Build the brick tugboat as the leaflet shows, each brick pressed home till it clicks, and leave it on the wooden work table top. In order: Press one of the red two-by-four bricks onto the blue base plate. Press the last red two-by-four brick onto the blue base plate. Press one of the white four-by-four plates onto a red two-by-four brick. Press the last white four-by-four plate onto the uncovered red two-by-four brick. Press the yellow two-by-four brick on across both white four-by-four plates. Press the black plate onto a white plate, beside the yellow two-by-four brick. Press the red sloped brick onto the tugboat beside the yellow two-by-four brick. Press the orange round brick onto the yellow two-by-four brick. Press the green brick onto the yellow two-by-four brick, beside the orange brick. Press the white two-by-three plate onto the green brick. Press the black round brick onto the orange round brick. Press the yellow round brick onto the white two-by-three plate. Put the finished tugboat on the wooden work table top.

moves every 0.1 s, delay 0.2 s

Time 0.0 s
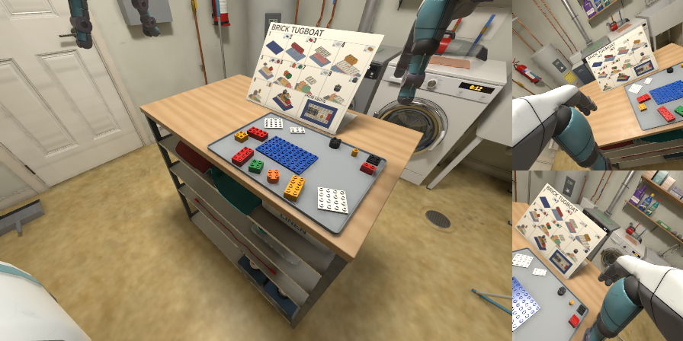C543 R569530342500600500548500588119t521486652i530630654m506630655e639506244 L433516366500600499453499412119t521514652i530370654m506370654e342531299

hold
Ri499500500m500498500
Ri497500500m500476498
Ri494500500m501446482
Ri493500499m502433454
Rm502452448
Rm502479463
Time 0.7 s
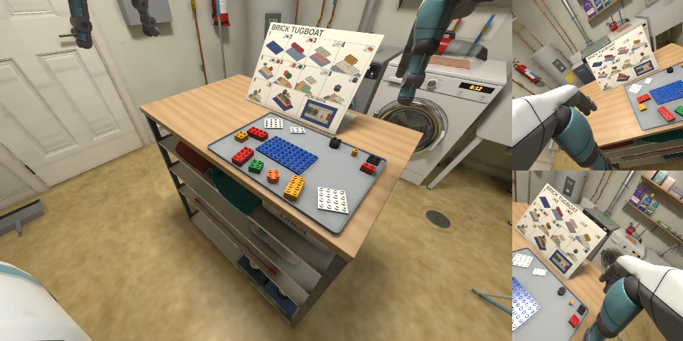C543 R569530342500600500548500588095t521486652i524628654m507575635e639506244 L433516366500600499453500412119t521514652i530370654m506370654e342531299

hold
Rm501498492
Ri499499500m500500494
R497502502t500503501i499496500
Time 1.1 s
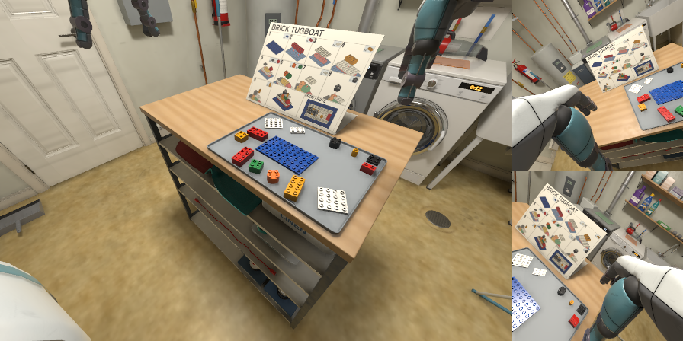C543 R569530342500600500547500588083t521486652i522625654m509554597e639506244 L433516366500600499453499412119t521514652i530370654m506370654e342531299

R493504505t500507501i500493500
R488506507t500510501i500493499
R485508509500501500500t500511501i500493499
R482510512t500510500i500493499
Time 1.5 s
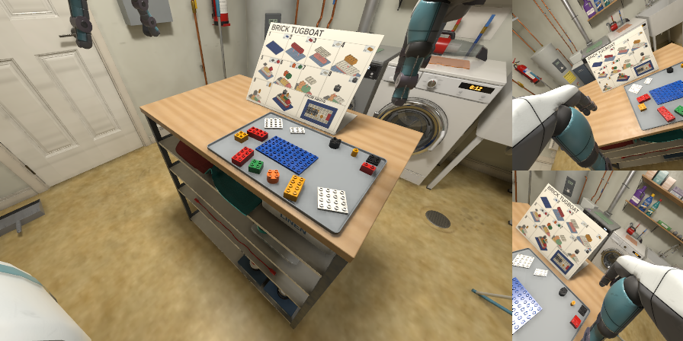C543 R566531344500600500548500588071t522493653i522616655m508555593e637506246 L433516366500600499453499412119t521514652i530370654m506370654e342531299

R480511514500501500500t500510500i500492500
R477512515500502500500t500511500i500490496e485500522
R475513515t500509498i501489490e483497522
R474513516501501500500t500510493i502490485
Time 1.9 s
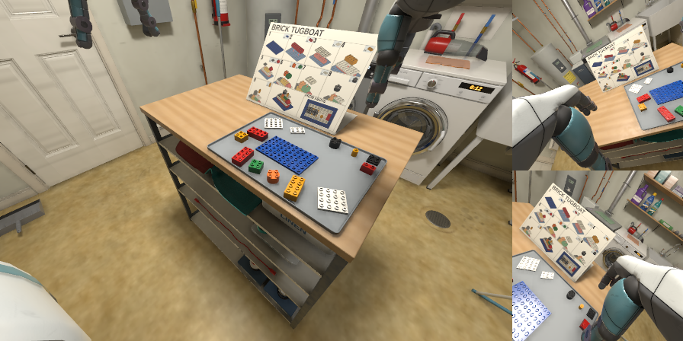C543 R557536350500600499549501587053t522506653i522605654m508555593e631507255 L433516366500600499453499412119t521514652i530370654m506370654e342531299

R475513516501502500500t502510487i503491485
R475514516500502500500t502511482i502492490
R475514516500502500500i502491496
R475514516t500507492i501490499e480501521
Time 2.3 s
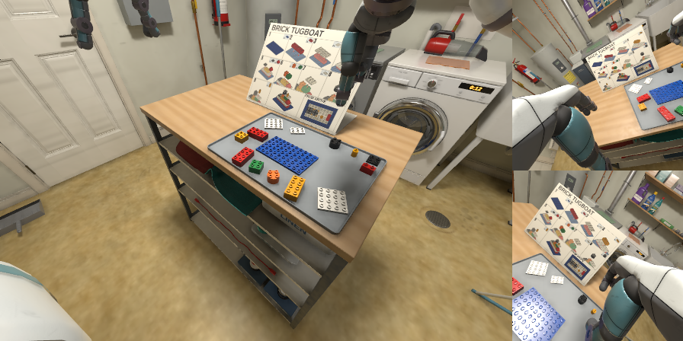C543 R548541356500600500552500586034t523519644i524592637m508555593e626507263 L433516366500600499453499412119t521514652i530370654m506370654e342531299

R475513516501501500500t500508498i500495500
R475512516501502500500t500510499i500495500
R475513516i500496500
R475514516500502500500t500507500
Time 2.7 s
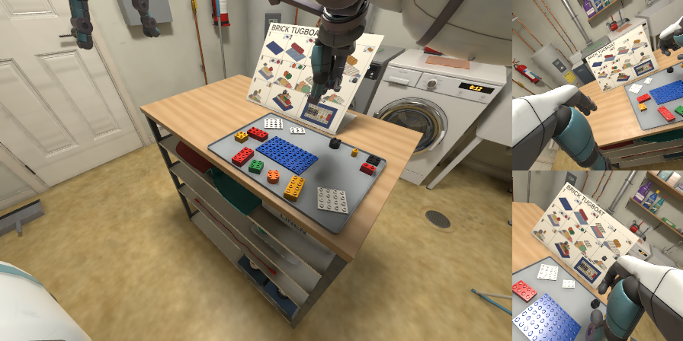C543 R537547363500600500553500585020t524529633i526583635m508555593e617509272 L433516366500600499453499412119t521514652i530370654m506370654e342531299

R475514516t500501500i500498500e476502519
R475514516501501500500t500501500e477502518
R475513516501502500500t500501500e477505517
R475513516t500500499i500498499e476505517
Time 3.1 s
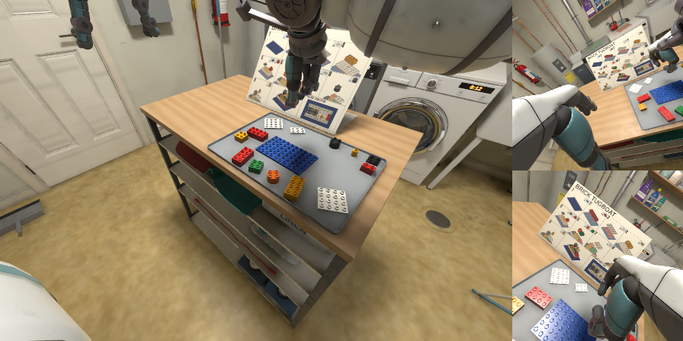C543 R524553371500600500556500583011t524535633i526579635m508555593e604510283 L433516366500600499453499412119t521514652i530370654m506370654e342531298

R475513516501502500500t501503498i501495498m500500497
R475514516t500499500i500499500m500499500
R475514516500501500500t500501501i500502501m500500501
R477516514500502500500
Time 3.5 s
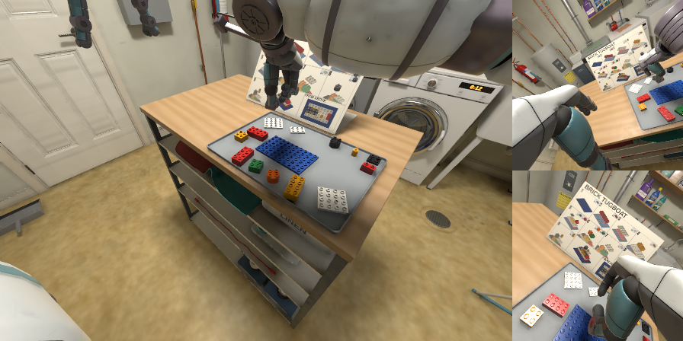C543 R515558377500600500558500582008t524537632i527576634m508555591e596512288 L433516366500600499453499412119t521514652i530370654m506370654e342530298

R479519513e479507511
R482521511501501500500
R486521509501501500500
R491522506501502501500
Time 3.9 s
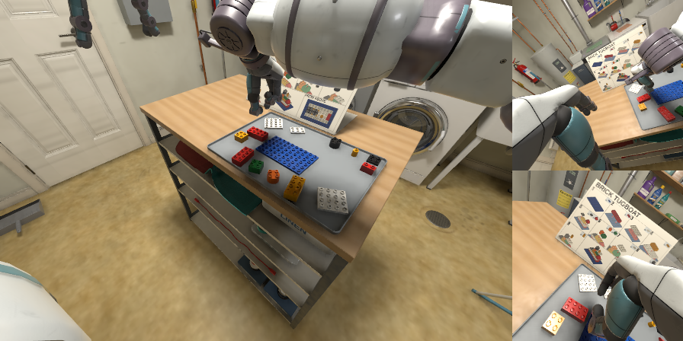C543 R505566383500600499560500580009t524537633i526579635m508554593e585516295 L433516366500600499453499412119t521514652i530370654m506370654e342531298

R495521504
R497518501
R499515500500501500500e499505501
R500513500
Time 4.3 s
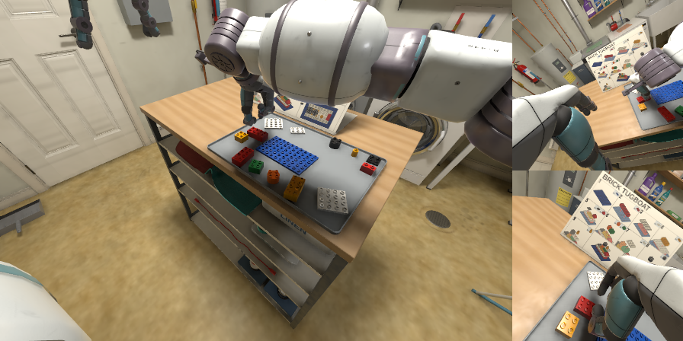C543 R501576385500600500561500579009t524537633i526579635m508555593e580523298 L433516366500600499453499412119t521514652i530370654m506370654e342531299

R500510500
R500507500
hold
hold
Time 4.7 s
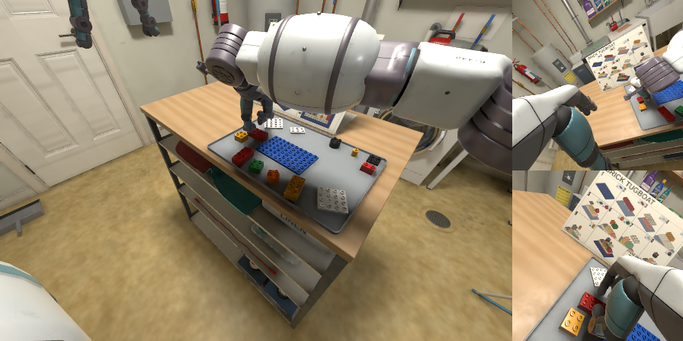C543 R501581385500600500562500579009t524537633i526579635m508555593e580524298 L433516366500600499453499412119t521514652i530370654m506370654e342531299

hold
R500503499
R500507498
R500508498
R500506500
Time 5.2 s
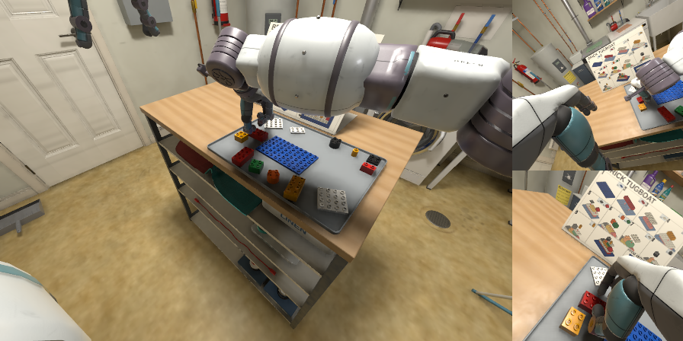C543 R501582385500600500562500579009t524537633i526579635m508555593e580525298 L433516366500600499453500412119t521514652i530370654m506370654e342531299

R500505500
R500505500
hold
Ri499501501
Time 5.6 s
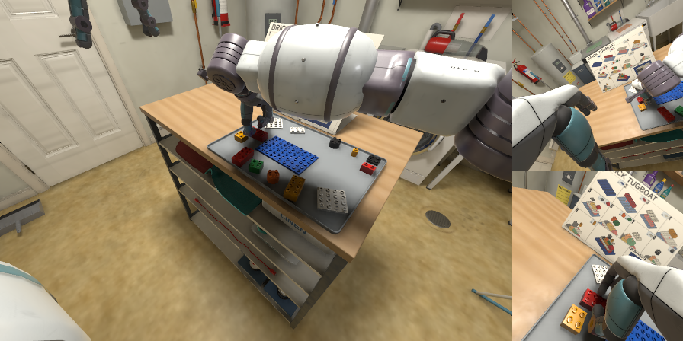C543 R501583385500600500562500578009t524537633i527579634m508555593e580526298 L433516366500600499453500412119t521514652i530370654m506370654e342531299

Ri499501502
hold
R500503500
R500497500
R500492500i499502502
R500493500
Ri500500499
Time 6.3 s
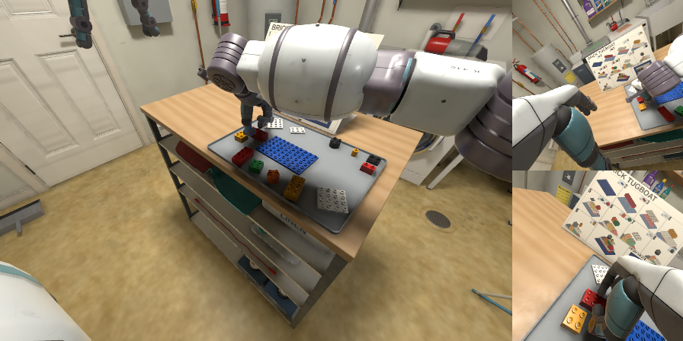C543 R501582385500600500562500579009t524537633i526579636m508555593e580526298 L433516366500600499453499412119t521514652i530370654m506370654e342531299

R500499500
Ri500499499
hold
R500501500
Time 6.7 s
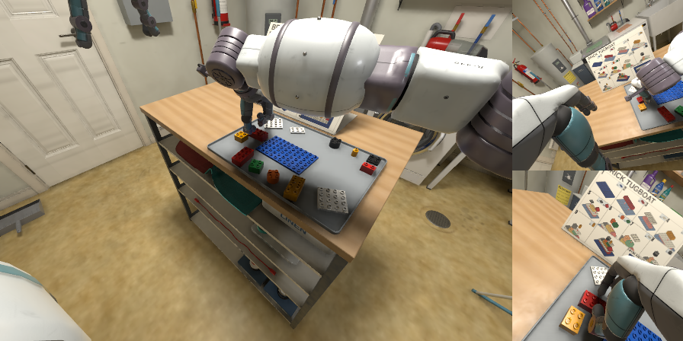C543 R501581385500600500562500579009t524537633i526580635m508555593e580525298 L433516366500600499453500412119t521514652i530370654m506370654e342531299

hold
hold
hold
R500503500e501497499
R500505500e500500500
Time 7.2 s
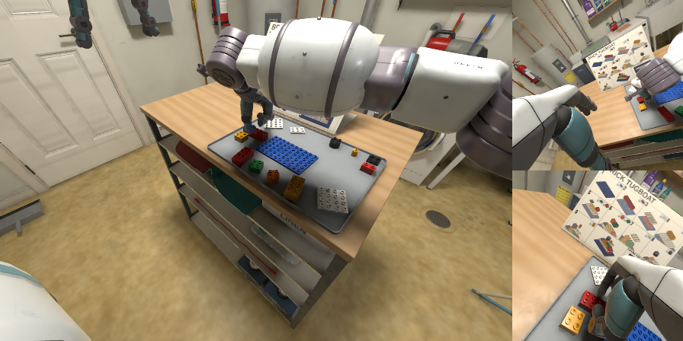C543 R501581385500600500562500579009t524537633i526579635m508554593e580525298 L433516366500600499453500412119t521514652i530370654m506370654e342531299

R500505500e500502500
R500506500
R500505500
R500505500
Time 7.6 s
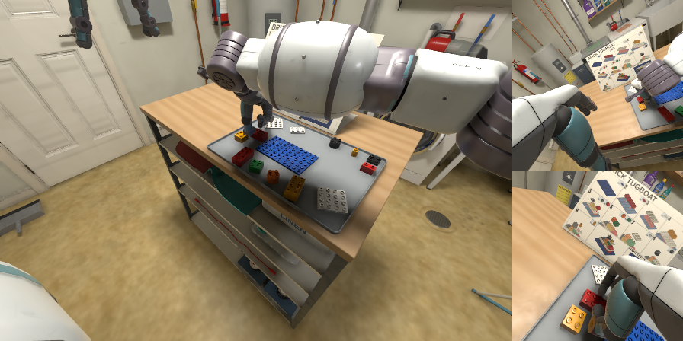C543 R501583385500600500562500579009t524537633i526579635m508554593e580526298 L433516366500600499453500412119t521514652i530370654m506370654e342531299

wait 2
Rt500501500i500499501
Rt500504500i500500501
hold
Rt500504500i500501500
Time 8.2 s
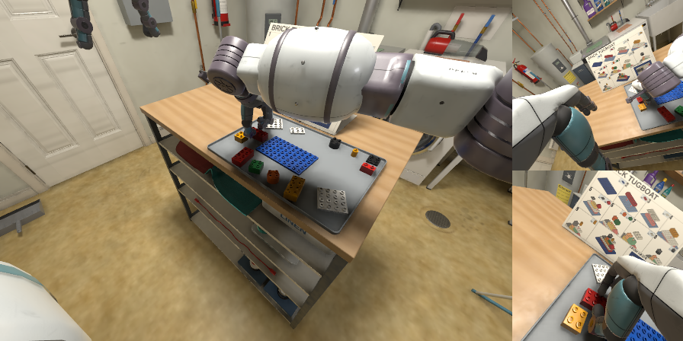C543 R501585385500600500562500578008t524538633i526579635m508554593e580527298 L433516366500600499453500412119t521514652i530370654m506370654e342531299

Rt500503500
Rt500499500
Rt500500499i500497500m500500499
Rt501503497i501494498m500499496
Rt501506496i501492497
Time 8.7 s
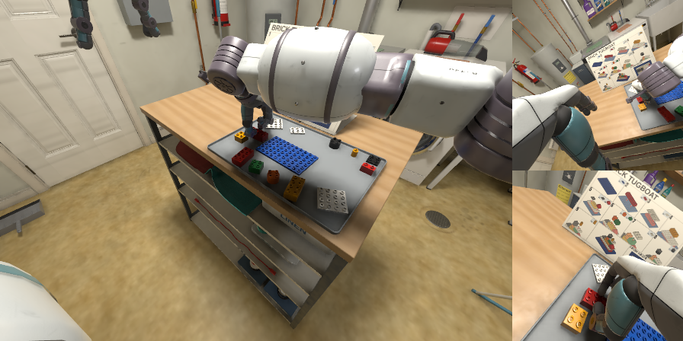C543 R501585385500600500562500578005t524541633i526579635m508555593e580527298 L433516366500600499453500412119t521514652i530370654m506370654e342531299

Rt501507497m500500496
R499500499m500500496
R499494499m500500496
R502488498m500500496
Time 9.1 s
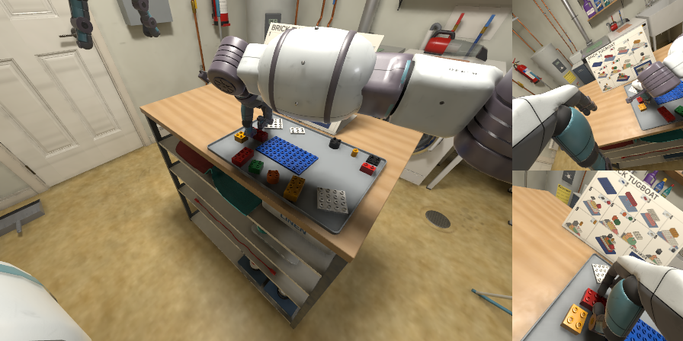C543 R501585385500600500562500578005t524541633i526578635m508554588e580527298 L433516366500600499453499412119t521514652i530370654m506370654e342531299

R509484491500502499500i501492497m500500496
R516485482500504500500e517489492
R521490475500504500500m500500496e525491488
R525496472500505500500e527497487
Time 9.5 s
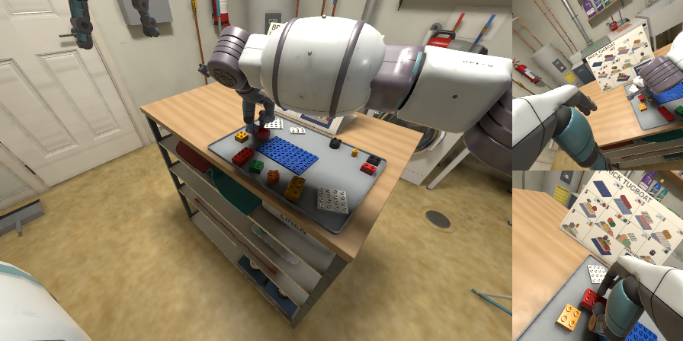C543 R504580382500600500563500577005t524540633i526578635m509554583e582525297 L433516366501600499453499412119t521514652i530370654m506370654e342531299

R523500474500505500500e524500488
R519502478499504500500m500502498e521501489
R513505484
R509506490499502499500
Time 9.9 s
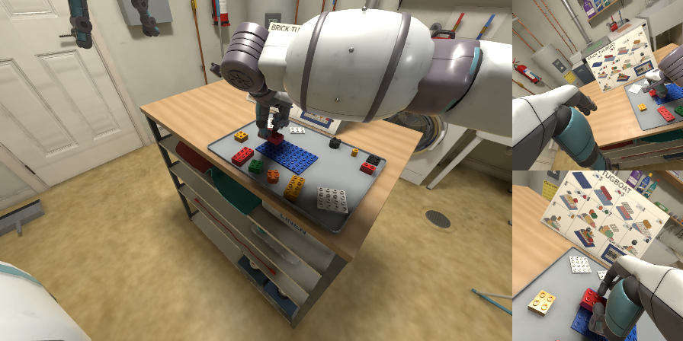C543 R514578370500600501569499573005t524540633i526578635m509555579e595522291 L433516366501600499453500412119t521514652i530370654m506370654e342531299

R504505495
hold
hold
hold
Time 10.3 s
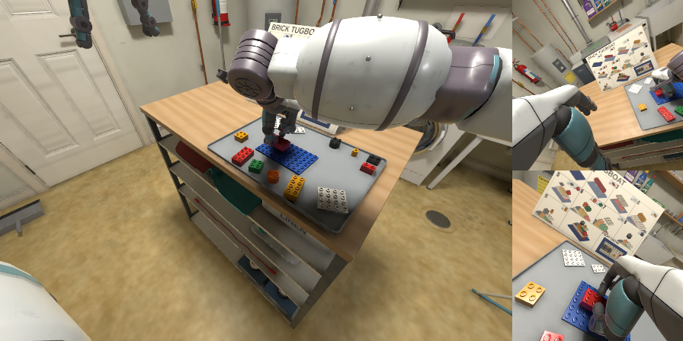C543 R517580367501600500570499571006t524540633i526578635m508556578e597523290 L433516366500600499453500412119t521514652i530370654m506370654e342531299

R499501500
R498502501501500500500
R499503501
R500503500
R501503500
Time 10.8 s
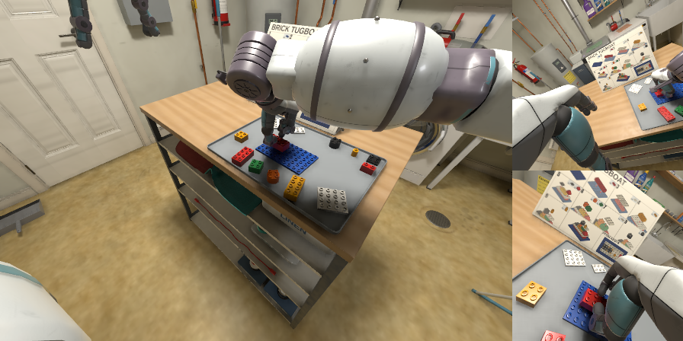C543 R516580367501600501570499571006t524540633i526578635m508556578e597524290 L433516366500600499453499412119t521514652i530370654m506370654e342531299

R501502500
R502502501
R502502501
R501503500
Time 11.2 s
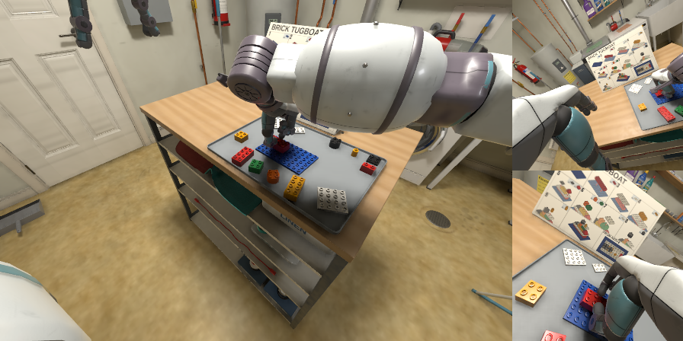C543 R517581368501600501570499571006t524540633i526578635m508556578e597524290 L433516366500600499453499412119t521514652i530370654m506370654e342531299

R500503500
R500506500
R500509500
R500512500
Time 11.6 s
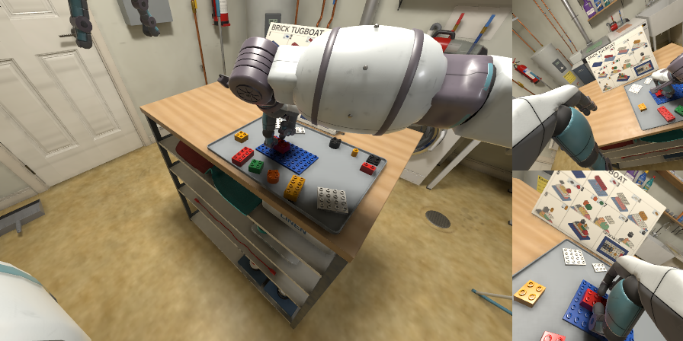C543 R517582368501600502570498571006t524540633i526578635m508556578e598525290 L433516366500600499453500412119t521514652i530370654m506370654e342531299

R500515500
R500518500e499505501
R500519500
hold
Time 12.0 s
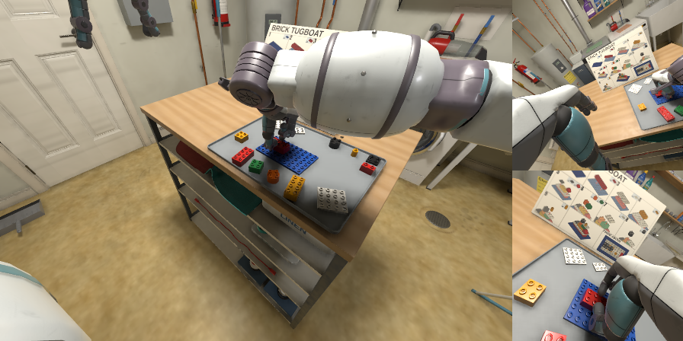C543 R517583368500600502570498571007t524540632i526578633m508556578e598526290 L433516366500600499453500412119t521514652i530370654m506370654e342531299

hold
hold
R500508501t500504500i500496500
R500500501t500501500i500499500
R500498500t500499500i500501500
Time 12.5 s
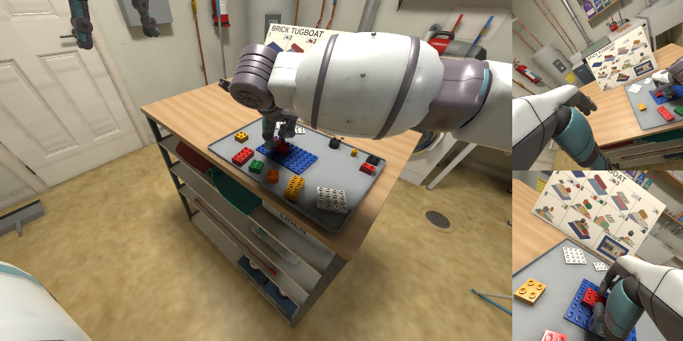C543 R517584368500600503570498571007t524540631i526579633m508556578e598526290 L433516366500600499453500412119t521514652i530370654m506370654e342531299

R499498500500499499500t500499499
R497493499500497500500t500498499i500502499
R495488498500494500500t500496501i500503501m500499505
R492489496500485500500t500496501m500499506e508491494
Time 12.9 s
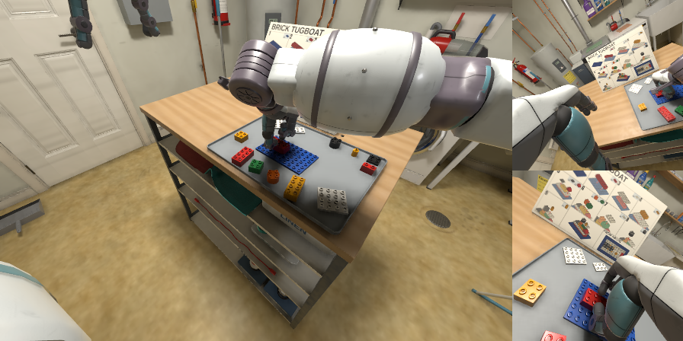C543 R517583367501600502569498572008t524539632i526579633m508556578e597525290 L433516366500600499453499412119t521514652i530370654m506370654e342531298

R488493495500475500500t500499502i499501502m500499513e515494490
R486496494500471500500t500500501i499501501e517499489
R485499493499470501500t500503500i500498500m500500506e517503489
R485500493499470501500t500501500i500498500m500500502e517505489
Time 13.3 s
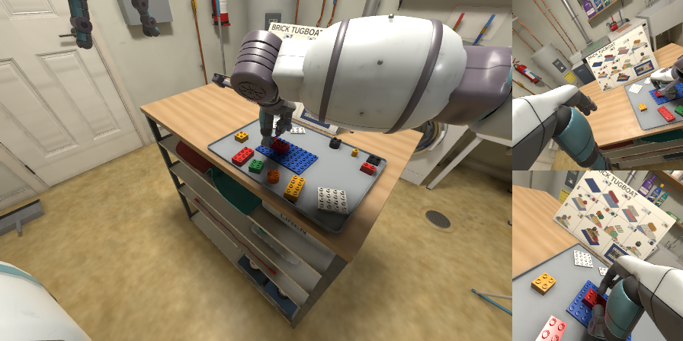C543 R512578366501600502548498588011t524536633i526582635m509554589e602522286 L433516366501600499453500412119t521514652i530370654m506370654e342531299

R485501494500470501500t500501499e517507489
R485501494500470501500t501504499i501496499m500500497e514509491
R485500494500470501500t500498500i500499500m500500501e512509492
R484500494500470501500t500501500i500497499m500500499e509509494
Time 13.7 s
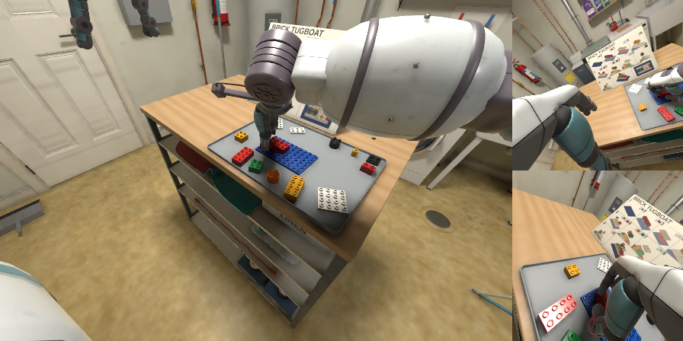C543 R507578364501600501511499599009t524538633i526580635m509554592e607524283 L433516366501600499453500412119t521514652i530370654m506370654e342531299

R484500494499470501500t500498501i500501501m500500502e508509495
R485501494499470501500t500499501i500501501e505511497
R485501494499470501500e504512498
R485501494500470501500e500513501
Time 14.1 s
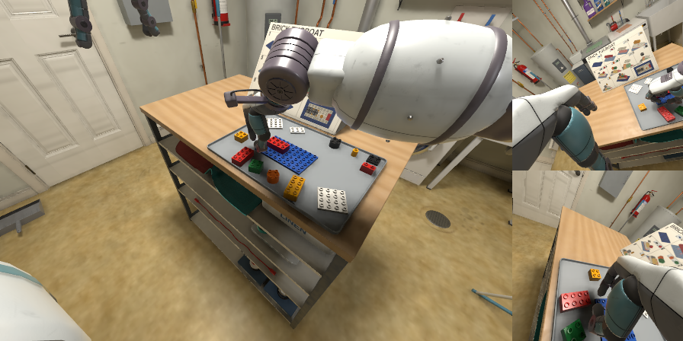C543 R499578360501600501461500592008t524538633i526578635m509554592e611527281 L433516366500600499453500412119t521514652i530370654m506370654e342531299

R485503495500471501500e496515504
R488507496499475501500e496516504
R492509497499480501500
R496507499500489501500
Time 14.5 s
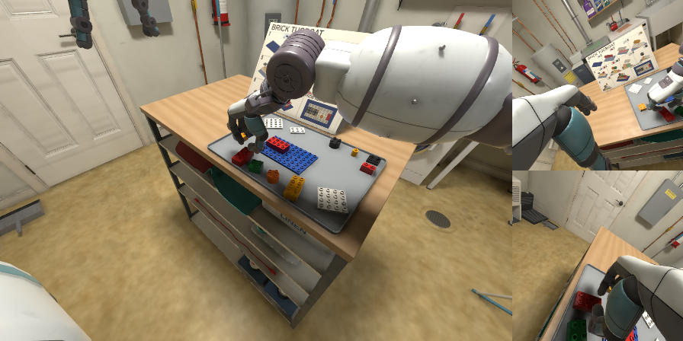C543 R493579358501600501430500571009t524537633i526579635m509554592e610531282 L433516366500600499453499412119t521514652i530370654m506370654e342531299

hold
hold
hold
R501503499499500500500
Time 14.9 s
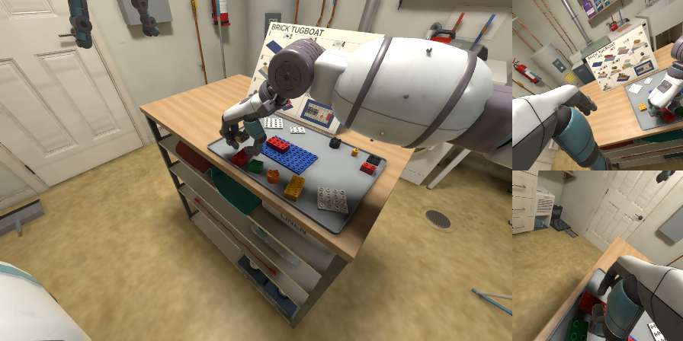C543 R491581358499600501418499557009t524537633i526579635m509554592e609536283 L433516366500600499453499412119t521514652i530370654m506370654e342531298

R502505499
R501506499
R500506499
R500505500
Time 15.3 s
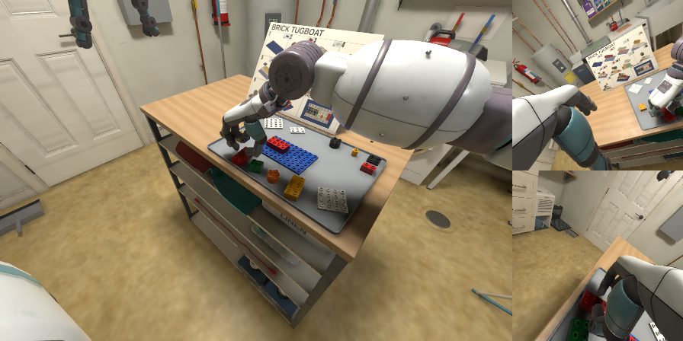C543 R492582357499600500418500557009t524537633i526579635m509554592e610537282 L433516366500600499453499412119t521514652i530370654m506370654e342531299

R500504500
hold
hold
Rt500502500
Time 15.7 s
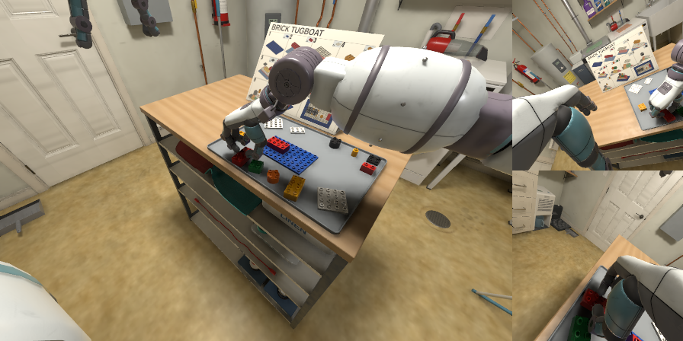C543 R492584357499600500418499557009t524537633i526579635m509554592e610538282 L433516366500600499453500412119t521514652i530370654m506370654e342531299

Rt500505500
hold
Rt500504500
Rt500498500
Rt500501498i500497499m500500499
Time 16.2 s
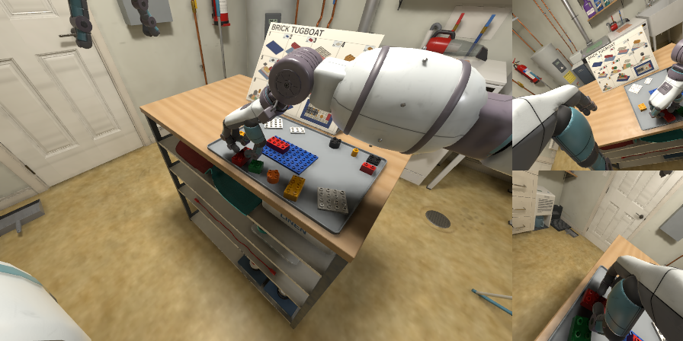C543 R492584357499600500418499557005t524541634i526579635m509554592e610538282 L433516366500600499453500412119t521514652i530370654m506370654e342531299

R500501500500500499500t501503497i501495498m500500496
Rt500502499i500497499
R501499500i500496499m500500496
R501493500500502500500t500503499m500500496
R501486500500506500500t501504498i501495498m500500496
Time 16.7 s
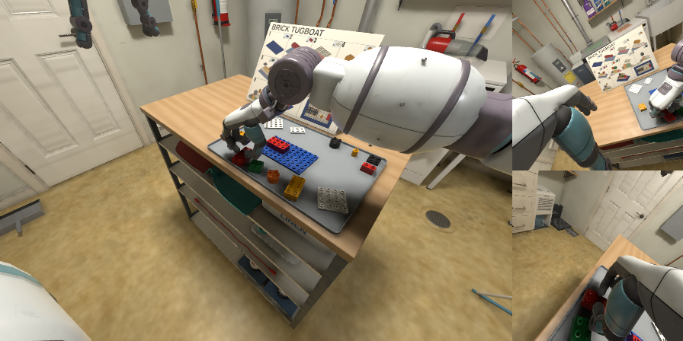C543 R492584357500600500418500557005t524540633i526578635m509554588e609537282 L433516366500600499453500412119t521514652i530370654m506370654e342531299

R504481500500515500500t501505498m500500496e503479497
R509480500500524500500t501506498i501494498e506472494
R516483499500529500500m500501497
R520488499500530500500t500507497i501493497
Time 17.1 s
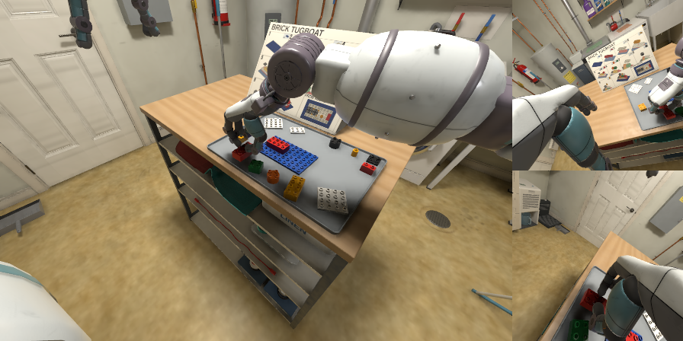C543 R494577357500600500432500573005t524540633i526578635m509555584e611530281 L433516366500600499453499412119t521514652i530370654m506370654e342531299

R523493500500530500500t500508497i501492497m500501498
R524496500500530499500e505485494
R524498499500530499500m500500498e502484496
R523498499501530499500e498486499
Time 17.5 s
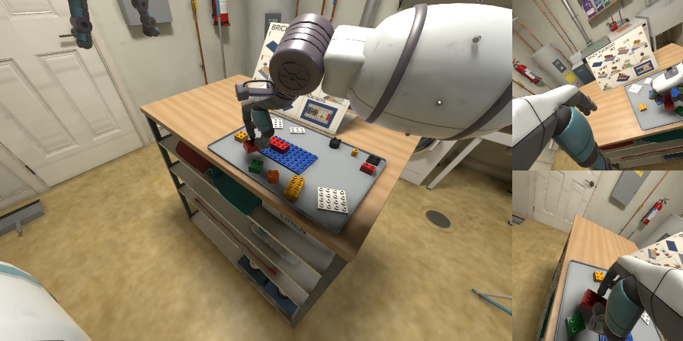C543 R503574357499600499471500596006t524540633i526578636m509556581e614523278 L433516366500600499453499412119t521514652i530370654m506370654e342531299

R524500500500530499500e498489500
R524500500500530499500e496491502
R524502499500530499500e493492504
R523501499499530499500e492492505
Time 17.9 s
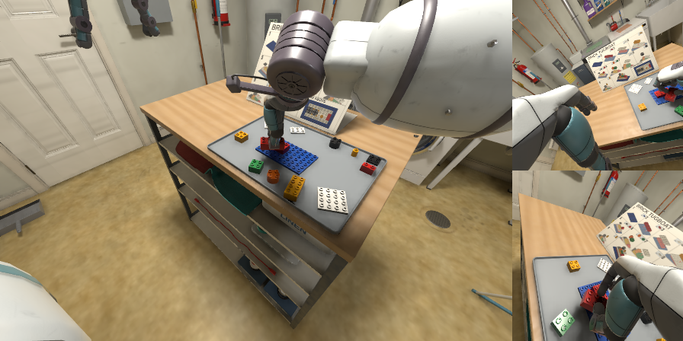C543 R514573357499600500515500599006t524541633i526578636m509556580e614518277 L433516366500600499453499412119t521514652i530370654m506370654e342531299

R524501500499530499500e491493506
R523503500499529499500e492496506
R519505500499524499500
R514506500499517498500
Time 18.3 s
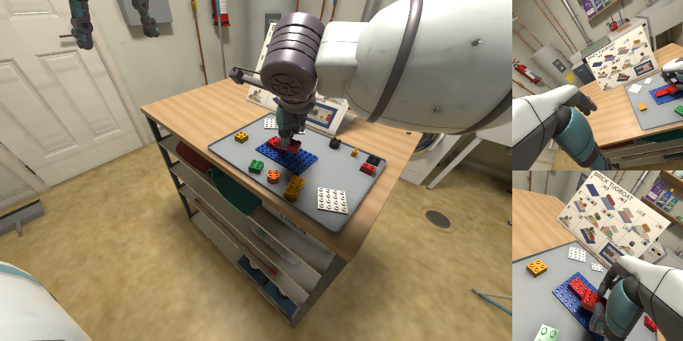C543 R524574357499600501556500583006t524541633i526578636m509556580e612516279 L433516366500600499453499412119t521514652i530370654m506370654e342531299

R507504499499509498500
R502501499500503499500
R500500500
hold
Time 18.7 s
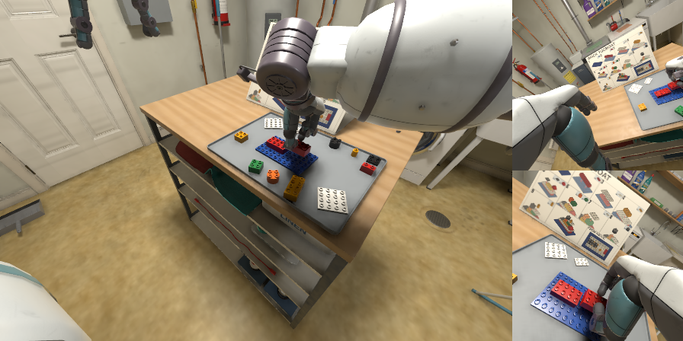C543 R528575356500600500569500572006t524541633i526578636m509556580e610517280 L433516366500600499453499412119t521514652i530370654m506370654e342531299

R500501500
R499505500500501499500
R498510500501502499500
R498512500502502499500
R499511499501502499500
